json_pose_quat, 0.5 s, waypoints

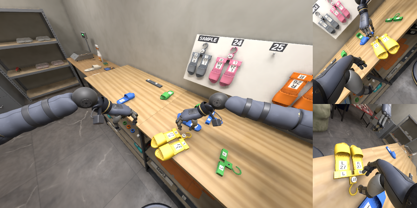R 488 -169 71, 1 -2 -100, 23 97 -2, 37, tips 15 21 124, 24 73 125, 6 73 125, -10 40 66, -21 39 60. L 465 137 134, 0 0 -100, -50 87 0, 61, tips 15 -9 124, 24 -84 125, 6 -85 125, -10 -40 66, -22 -39 60. Base. Head -1 40. Camera 135 -2 542, 77 -1 -64, -2 -100 0
{"right": {"position": [0.488, -0.169, 0.071], "rotation": [0.006, 0.118, 0.993, -0.010], "gripper": 0.037, "thumb": [0.015, 0.021, 0.124], "index": [0.024, 0.073, 0.125], "middle": [0.006, 0.073, 0.125], "ring": [-0.010, 0.040, 0.066], "little": [-0.021, 0.039, 0.060]}, "left": {"position": [0.465, 0.137, 0.134], "rotation": [0.002, 0.256, -0.967, -0.001], "gripper": 0.061, "thumb": [0.015, -0.009, 0.124], "index": [0.024, -0.084, 0.125], "middle": [0.006, -0.085, 0.125], "ring": [-0.010, -0.040, 0.066], "little": [-0.022, -0.039, 0.060]}, "base": [0.000, 0.000, 0.000], "head": [-0.017, 0.697]}

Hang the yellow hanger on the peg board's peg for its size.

{"right": {"position": [0.478, -0.167, 0.066], "rotation": [0.015, 0.444, 0.896, -0.014], "gripper": 0.039, "thumb": [0.014, 0.020, 0.124], "index": [0.024, 0.074, 0.125], "ring": [-0.010, 0.041, 0.065]}, "left": {"position": [0.465, 0.137, 0.133], "rotation": [0.002, 0.260, -0.965, -0.001], "gripper": 0.060, "thumb": [0.014, -0.010, 0.124], "middle": [0.006, -0.084, 0.125], "little": [-0.021, -0.040, 0.059]}, "base": [0.000, 0.000, -0.001], "head": [-0.012, 0.697]}
